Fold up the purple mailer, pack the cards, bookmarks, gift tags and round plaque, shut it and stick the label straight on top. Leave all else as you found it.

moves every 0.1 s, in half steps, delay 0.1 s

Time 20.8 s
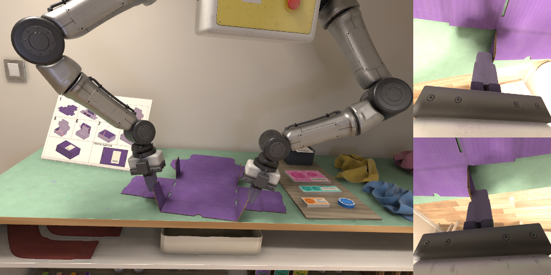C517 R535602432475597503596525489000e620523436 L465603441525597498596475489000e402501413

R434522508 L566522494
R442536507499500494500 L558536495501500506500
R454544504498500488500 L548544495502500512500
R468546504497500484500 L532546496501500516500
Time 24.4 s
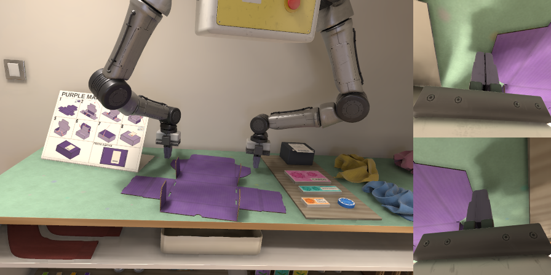C517 R557610517500600500599500488000e624534482 L464611528500600500599500488000e426532463

R500532502 L498530502
R500520500 L498520500
hold
hold
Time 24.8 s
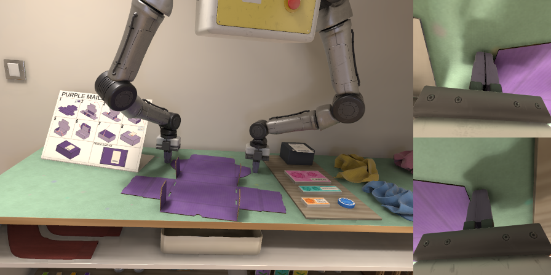C517 R557616518500600500599500488000e622535483 L464616529500600499599500488000e429533465

R494502499 L506504497
R488502500 L511504496
R482502501 L515504495
R484502501 L517502495
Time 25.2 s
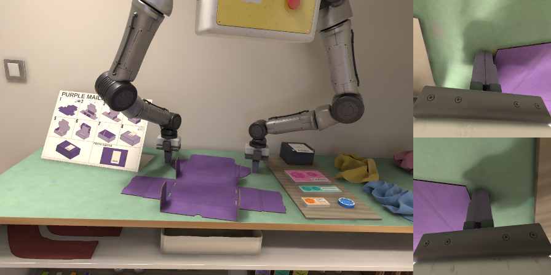C517 R556616518501600500599499488000e621535483 L464616529499600500599501488000e429533465

R490498502 L513498495
R496492501 L508492497
R494482501 L508484499
R492474501 L510476498
